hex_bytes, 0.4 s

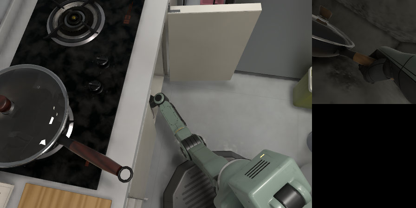R -282 1476 545, -52 86 -1, -83 -49 28, 0, tips 43 77 130, 28 78 151, 6 57 143, -14 53 136. Base. Camera 1615, -6 93 36, 100 6 0

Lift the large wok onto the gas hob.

800800800800800800FFF7EA8007F980A76E7C280375B762816753762800800800
